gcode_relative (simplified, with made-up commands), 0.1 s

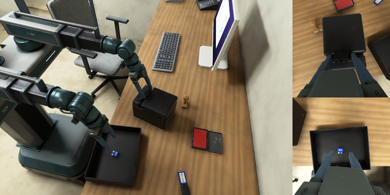R 615 -217 135, 29 -2 -96, -8 -100 0, 46. L 699 75 146, 39 -11 -91, -28 -96 0, 60. Camera 842 -530 864, -15 61 -78, 97 23 -1

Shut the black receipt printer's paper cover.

T1 G91 G1 X0.0 Y0.1 Z0.0
T2 G91 G1 X-2.1 Y0.7 Z6.7 A-0.9 B-3.2 C0.0 S59.8
